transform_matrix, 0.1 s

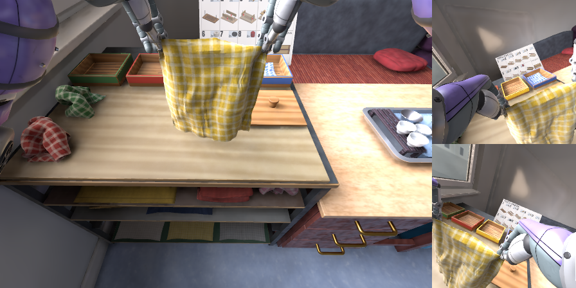R 564 -89 288, 16 26 -95, 98 2 17, 0, tips 11 45 123, 22 47 125, 2 52 127, -13 47 121. L 566 103 287, 16 -26 -95, -99 -2 -16, 0, tips 11 -48 123, 22 -49 125, 1 -51 125, -12 -46 122. Base. Head 0 50. Camera 196 0 435, 64 0 -77, 0 -100 0
right matrix: -0.068 0.985 0.159 0.564 0.964 0.024 0.263 -0.089 0.255 0.171 -0.952 0.288; gripper: 0.000; thumb: 0.011 0.045 0.123; index: 0.022 0.047 0.125; middle: 0.002 0.052 0.127; ring: -0.013 0.047 0.121
left matrix: -0.019 -0.986 0.165 0.566 -0.965 -0.025 -0.262 0.103 0.262 -0.164 -0.951 0.287; gripper: 0.000; thumb: 0.011 -0.048 0.123; index: 0.022 -0.049 0.125; middle: 0.001 -0.051 0.125; ring: -0.012 -0.046 0.122
base: 0.000 0.000 0.000
head: 0.002 0.872

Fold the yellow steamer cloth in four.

right matrix: -0.066 0.985 0.159 0.564 0.965 0.023 0.263 -0.089 0.256 0.171 -0.952 0.288; thumb: 0.021 0.084 0.099; index: 0.018 0.023 0.111; middle: 0.006 0.036 0.118; ring: -0.013 0.048 0.121
left matrix: -0.020 -0.986 0.165 0.566 -0.965 -0.024 -0.261 0.104 0.261 -0.164 -0.951 0.287; thumb: 0.021 -0.085 0.099; index: 0.018 -0.024 0.112; middle: 0.005 -0.038 0.119
base: -0.001 0.003 -0.011
head: 0.001 0.872
